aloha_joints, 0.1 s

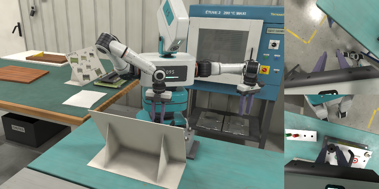R joints 136 25 -124 127 -59 59 105, 317 -97 1009, 0 0 -100, 41 91 0, 34. L joints 104 92 -88 126 -80 103 -129, 309 399 1028, 0 -1 -100, 28 -96 1, 42. Torso joints 386. Base. Camera 1473 -348 1622, -92 13 -37, 14 99 1
[1.818, 1.605, -1.531, 2.198, -1.404, 1.800, -2.244, 0.33, 2.379, 0.428, -2.169, 2.216, -1.036, 1.038, 1.839, 0.27, 0.386, 0.000, 0.000, 0.000]

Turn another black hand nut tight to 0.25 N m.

[1.818, 1.605, -1.531, 2.198, -1.404, 1.801, -2.244, 0.37, 2.381, 0.426, -2.174, 2.217, -1.036, 1.031, 1.862, 0.39, 0.386, 0.000, 0.000, 0.000]
